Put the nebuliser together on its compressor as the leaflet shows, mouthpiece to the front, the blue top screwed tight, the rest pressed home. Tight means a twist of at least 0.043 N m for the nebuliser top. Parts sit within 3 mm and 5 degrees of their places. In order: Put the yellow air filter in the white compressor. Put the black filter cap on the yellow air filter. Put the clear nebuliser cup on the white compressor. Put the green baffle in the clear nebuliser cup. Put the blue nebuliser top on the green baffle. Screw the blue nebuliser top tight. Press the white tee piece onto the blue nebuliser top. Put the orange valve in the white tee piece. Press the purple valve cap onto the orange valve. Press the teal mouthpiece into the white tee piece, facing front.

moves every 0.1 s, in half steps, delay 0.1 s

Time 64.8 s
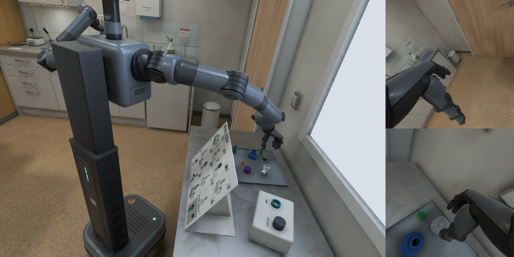C530 R618655488501600500597499525054t517512624i527582625m506582624r487541566e540556434 L363563611499600501441500419096t517513622i529394623m506393625r482393621e312575536

hold
R500500500
hold
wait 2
R496518499
R494534500t500503500i500497500m500497500
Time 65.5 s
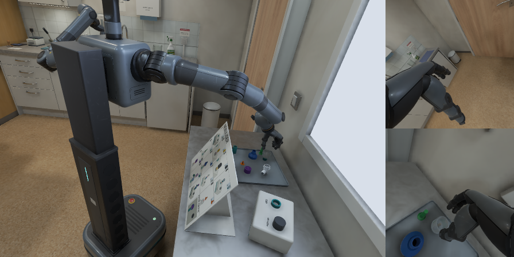C530 R618655488501600500597499524054t517512624i527582625m506582624r487541566e540556434 L363563611499600501441500419096t517513622i529394623m506393625r482393621e312575536

R496540499t500505500i500495500m500495500
R500536500m500495500
R500522500t500504500i500495500m500495500
Rt500504500i500495500m500495500
Rt500504500i500495500m500495500
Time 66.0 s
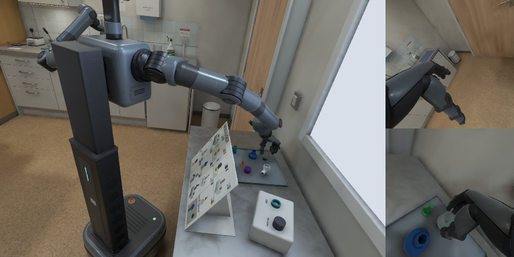C530 R617664488500600500597500524044t517516624i526577625m506576624r487541566e540562437 L364563611499600501441500419096t517513622i529394623m506393625r482393621e312575536

Rt500504500i500495500m500495500
Rt500499500i500495500m500499500
Rt500501500i500499500
R500496500t501518496i499493498m500492497r500500499
R499480496500504500500t503535489i499486496m500484494r500500497
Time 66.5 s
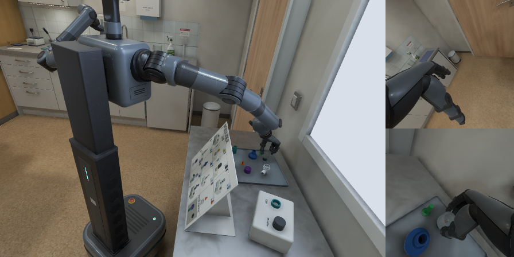C530 R617664488501600500597499524038t516517624i526571625m506572625r487541566e540562437 L363563611499600501441500419096t517513622i529394623m506393625r482393621e312575536

R499460492500508500500i499485496
R495448472500518500500t504532490i499484496m500483495r500500497
R487448451500528500500m500483494r500500497
R485446433500532500500t504534489i499482495m500482494
R481450420500534500500t505538486i498480494m500480492r500500497
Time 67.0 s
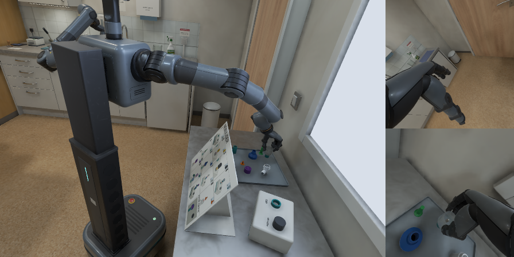C530 R616654482501600500599499511033t516521623i526570625m506572624r487541562e539552432 L363563611499600501441500419096t517513622i529394623m506393625r482393621e312575536

R480454412501534502500t506542483i498478493m500478491
R479458408499536503500t506544481m500477490r500501497
R478464406499536503500
R478468406498534501500i498478492r500501498
R477470404498534501500
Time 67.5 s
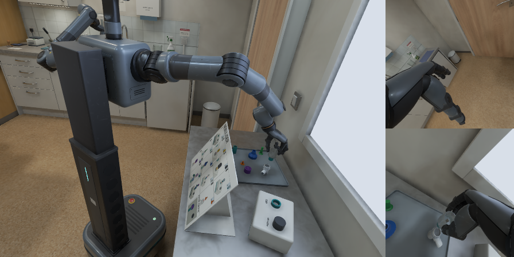C530 R610641459501600500598499478032t516522623i526570624m506572624r487541558e533538419 L363563611499600501441500419096t517513622i529394623m506393625r482393621e312575536

R477474404501534502500
R479478402501534502500i498478493r500501499
R479480402500534500500t506541483i498479493m500478491
R477482402498534501500t505534488i499483495m500481493r500501499
R477484402498534501500t505531490i499484496m500483494
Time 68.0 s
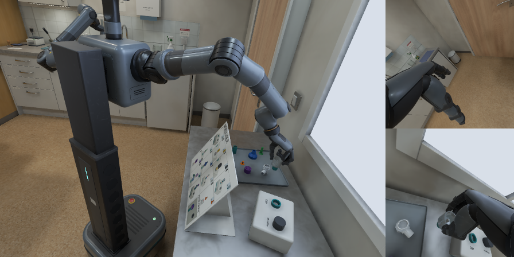C530 R604635432501600500585500448032t516522623i526570624m506572624r486543557e525527412 L363563611499600501441500419096t517513622i529394623m506393625r482393621e312575536

R476486400500534500500
R477490402500534500500e480486484
R479494403500534500500
R479498410501534502500
R480504418499532503500
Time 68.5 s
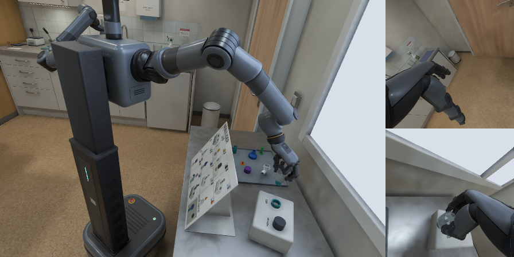C530 R598631405501600500564500423033t517521623i526570625m506572624r486543556e519522408 L363563611500600501441500419096t517513622i529394623m506393625r482393621e312575536

R486510435498528501500
R491518463500520500500
R498520488500510500500
R499514498
R500508500
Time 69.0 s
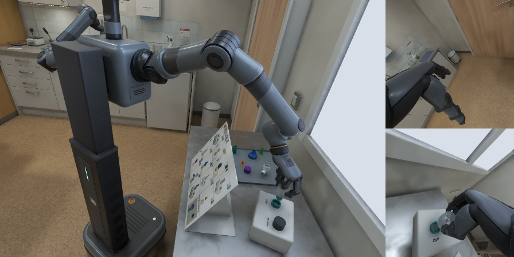C530 R594635390500600500545500411033t517521623i526570625m506572624r486543556e521524408 L363563611499600501441500419096t517513622i529394623m506393625r482393621e312575536

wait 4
R500500500
hold
hold
R496510501499500498500
R493520505499500496500
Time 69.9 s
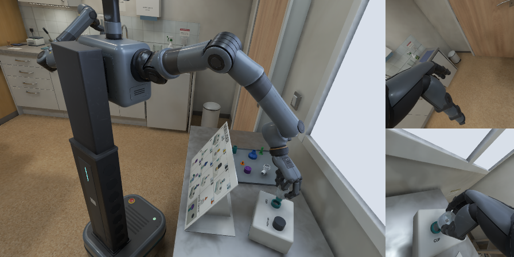C530 R594636390500600500545500411033t517521623i526570625m506572624r486543556e521525408 L363563611499600501441500419096t517513622i529394623m506393625r482393621e312575536

R495526504
R501528502
R500528500
R500524500t502531490
R500514500
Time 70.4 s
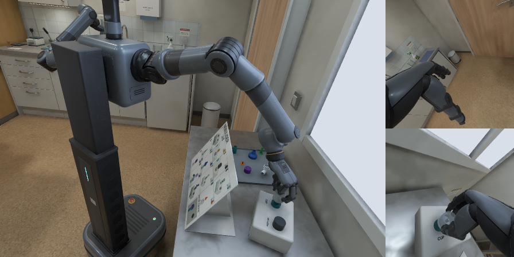C530 R593643391501600499545499411033t517521623i526570625m506572624r486543556e524528410 L363563611499600501441500419096t517513622i529394623m506393625r482393621e312575536

Rt503534489i499483495m500482494
R500508500t504538486i498480494m500480492
Rt505541483i498478493m500478491
R500508500t505543481i498477492m500477490
R500518500
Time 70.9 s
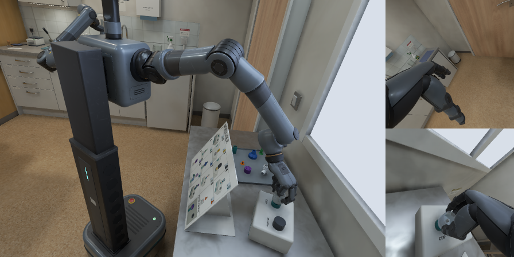C530 R594644391502600499545499411033t516522623i526570625m506572624r486543556e525529410 L363563612500600500441500419096t517513622i529394623m506393625r482393621e312575536

R500528500t506543482
R498536501
R498544501
hold
Rt506544481i498479493m500479492
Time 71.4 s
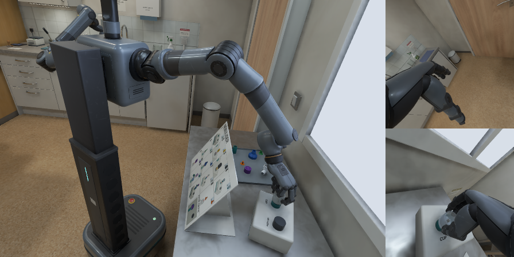C530 R594645391503600499545498411032t516521623i525568624m506571623r486543556e526531411 L362564612500600500441500419096t517513622i529394623m506393625r482393621e312575536

R498524501
R498510501
R498500501
R496490501
R496490501
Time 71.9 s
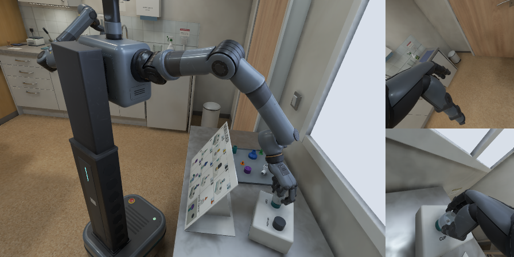C530 R594645391501600499545499411032t516521623i526569624m506571623r486543556e525530410 L364563611499600501441500419096t517513622i529394623m506393625r482393621e312575536

Rt505540484i498481494m500480493
Rt506544481i498479493m500478492
hold
Rt504535488i499484495m500483494
R497494499t501512498i500494499m500494499
R499498498t500499500i500501500m500501500
Rt500499500i500502500
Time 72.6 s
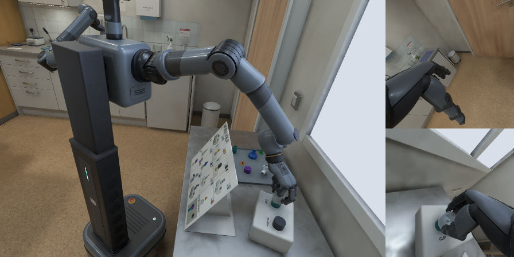C530 R594645391501600499545499411033t516520623i526569624m506571624r486543556e524529410 L364563611499600501441500419096t517513622i529394623m506393625r482393621e312575536

Rt500500499i500502500m500502500
Rt500499500i500502500m500502500
Rt500495499i501506500m500506500r500499502
Rt501491500i501510500m500510500r500499505
R499490503t501493500i501508500r500499505
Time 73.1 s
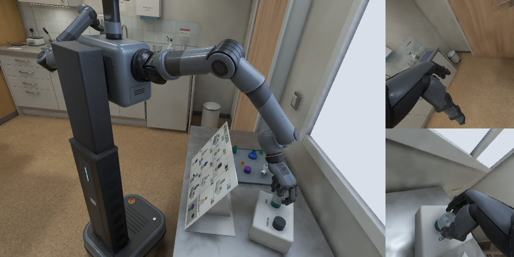C530 R594644391501600499545499411041t516516623i526573624m506575624r486543556e525529410 L363563611499600501441500419096t517513622i529394623m506393625r482393621e312575536

R499468503t501498500m500503500r500499505
R501456510500498500500t500509500i499493500m500493500r500498507
R505460528500490500500t500515500i499488500m500488500
R510472554500484500500i499488500m500489500
R516484583501480502500t500509500i500496500m500491500
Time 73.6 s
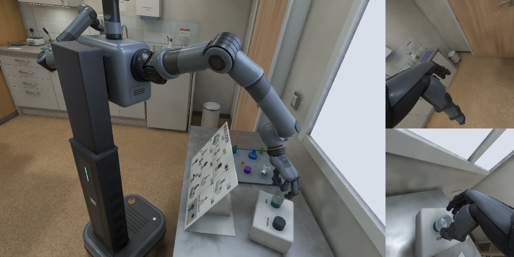C530 R594636394501600499548499412041t517518623i526574625m506576624r487540566e521524409 L363563611499600501441500419096t517513622i529394623m506393625r482393621e312575536

R521494603501476502500t500502500i500496500m500496500
R523502609500476500500t500501500m500497500
R523506609500478500500i500499500m500499500
R520508607500478500500t501515496i499493498m500493498r500501498
R520512607500478500500t500502500i500499500m500499500r500501500
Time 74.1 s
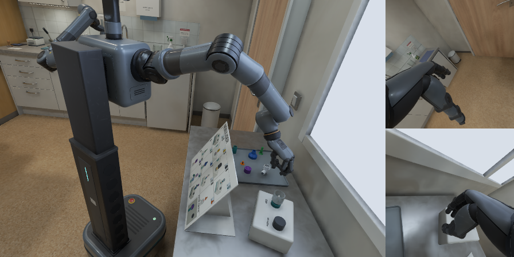C530 R600635420501600500565499424025t517525623i525567624m506567624r487540567e524526411 L363563611499600501441500419096t517513622i529394623m506393625r482393621e312575536

R520514607500478500500t501511498i500494499m500495499r500500499
R522516607500478500500t500494502i500503501m500503501r500500501
R522518607500478500500
R523520609500478500500e530534545
R520522607500480500500m500501501e530536551
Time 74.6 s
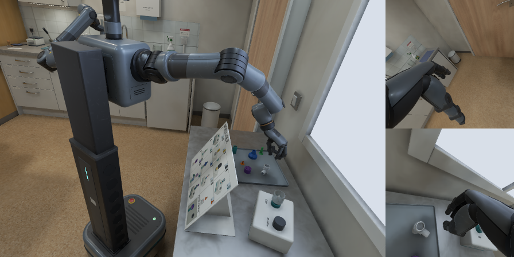C530 R605638450500600499580499440019t517530623i525565624m506565624r487541567e532536418 L363563611499600501441500419096t517513622i529394623m506393625r482393621e312575536

R520520607502486499500
R519526603500494500500
R521528603
R521532603
R520536599
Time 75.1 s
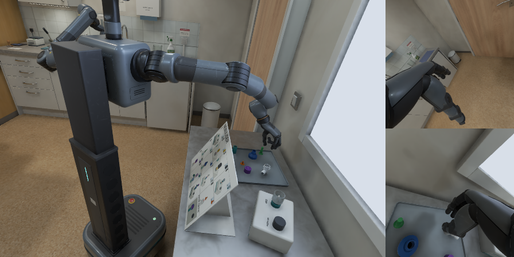C530 R611645479500600499586500449022t517527624i525566624m506567625r487541567e540549435 L363563611499600501441500419096t517513622i529394623m506393625r482393621e312575536

R518542593
R513540574501498497500
R507534540
R505524513
R501514502
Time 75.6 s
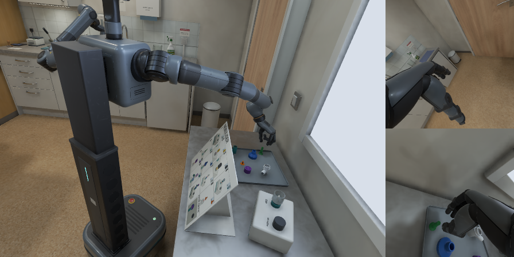C530 R615656501500600500586500449023t517527624i525566624m506566625r487541567e541563456 L363563612499600500441500419096t517513622i529394623m506393625r482393621e312575536

hold
R500502500
hold
hold
hold
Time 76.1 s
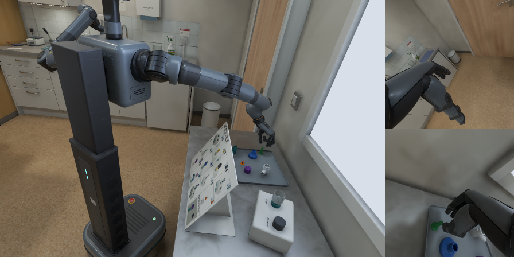C530 R616658501500600500586500449023t517527624i525566624m506566625r487541567e541564458 L363563611499600501441500419096t517513622i529394623m506393625r482393621e312575536

hold
R497516499
R496534499t500503500i500498500m500497500
R497538499t500505500i500496500m500495500
R500534500i500496500m500495500
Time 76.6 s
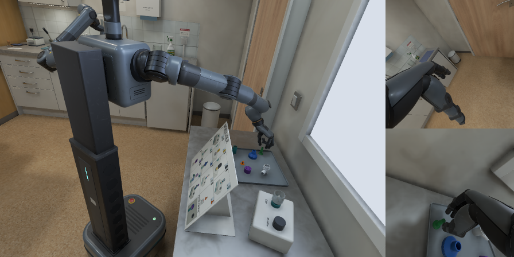C530 R615662501500600500586500449020t517528624i525565625m506565625r487541567e540567459 L363563611499600501441500419096t517513622i529394623m506393625r482393621e312575536

R500520500t500505500i500495500m500495500
Rt500504500i500495500m500495500
Rt500504500i500495500m500495500
Rt500504500i500495500m500494500
Rt500499500i500500499m500494500
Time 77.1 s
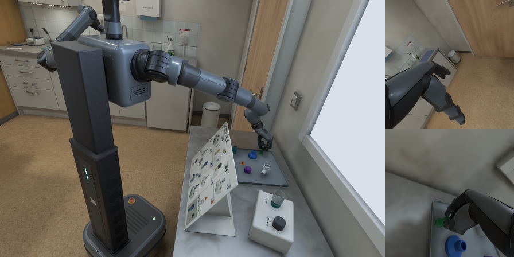C530 R615666501501600500586500449007t517534624i525559625m506557625r487541567e539570461 L363563611499600501441500419096t517513622i529394623m506393625r482393621e312575536

Rt500502499i500498499m500499499
Rt501506498i500496499m500499499r500500498
Rt501507498m500500499r500500497
R500496500
R499480498500504500500r500500497
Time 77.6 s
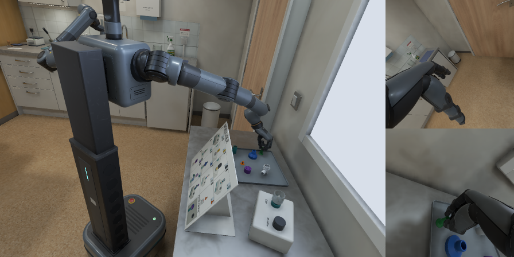C530 R615666501500600500586500449004t517535623i525559625m506553624r487541565e539570461 L363563611499600501441500419096t517513622i529394623m506393625r482393621e312575536

R497462492500508500500i500495498r500500497
R494452470500518500500t501504499r500500497
R490452446500528500500
R487452426500532500500r500501498
R483452415501534502500
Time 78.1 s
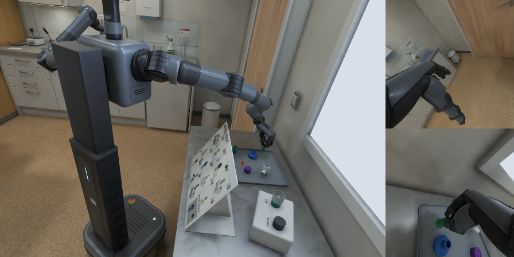C530 R613655493501600500577499436004t517535623i525559625m506553624r487541561e542562454 L363563611499600500441500419096t517513622i529394623m506393625r482393621e312575536

R481454407501534502500
R481458407501534502500
R481460407500534500500
R480460405498532501500
R480462405499532503500
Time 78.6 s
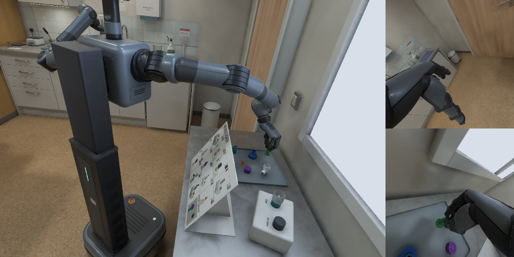C530 R608643468501600500553500415004t517535623i525559625m506553624r487542560e541551436 L363563611499600501441500419096t517513622i529394623m506393625r482393621e312575536

R481466403501532502500
R480466401501532502500
R481468403501534502500
R482470405498532501500
R479470403498532501500
